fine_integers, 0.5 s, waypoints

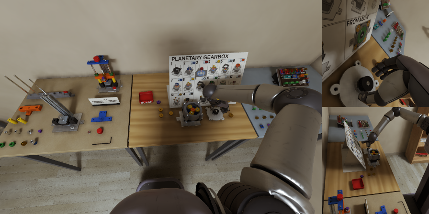R 493 -354 50, 0 0 -100, -2 -100 0, 46, tips 13 10 104, 17 69 106, 3 69 105, -10 70 102. Base. Camera 122 -7 669, 55 -4 -83, -7 -100 0
49268,-35359,4986,31376,-306,29,4648,1275,997,10439,1744,6890,10554,328,6920,10514,-1028,7002,10216,0,0,0

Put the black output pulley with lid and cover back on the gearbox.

49211,-35349,3662,31374,-308,48,4682,1278,986,10437,1740,6911,10555,346,6988,10519,-1031,6982,10214,0,-1,-5
